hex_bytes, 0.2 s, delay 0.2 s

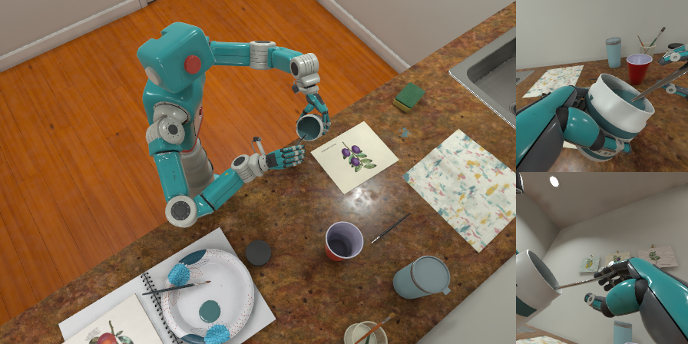R 107 823 462, 96 3 29, 15 -91 -39, 20, tips 9 16 82, 15 46 83, 3 45 83, -8 44 80, -19 46 72. L 145 846 547, -31 74 -60, -89 0 46, 63, tips 8 7 81, 14 -70 82, 2 -68 83, -8 -69 81, -19 -69 67. Camera 1028, 0 90 44, 100 0 0

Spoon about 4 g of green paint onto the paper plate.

81881F80E8C57A27666F47FC7B98007FD83880580083D80180083C7FF8068377FA800800800800800800349800800800800800800800800800800800800800800800
